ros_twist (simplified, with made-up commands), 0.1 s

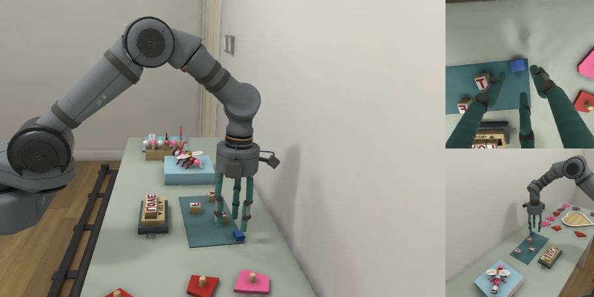R 592 -25 56, -1 1 -100, 64 -77 -1, 53. Camera 419 -780 508, 17 93 -32, 99 -16 5

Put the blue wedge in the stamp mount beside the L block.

twist: {linear: {x: 0.000, y: 0.005, z: -0.071}, angular: {x: -0.03, y: -0.05, z: -0.01}}
gripper: {position: 0.053}
